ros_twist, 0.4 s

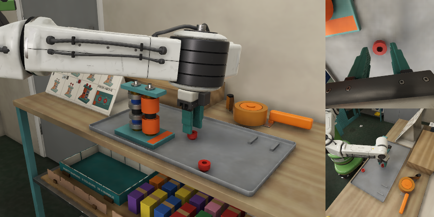R 855 2 44, 0 0 -100, 98 18 0, 42. Camera 248 -585 432, 60 71 -37, 76 -64 0

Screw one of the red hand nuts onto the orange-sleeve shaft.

twist: {linear: {x: 0.001, y: -0.001, z: -0.046}, angular: {x: 0.00, y: 0.00, z: 0.00}}
gripper: {position: 0.042}
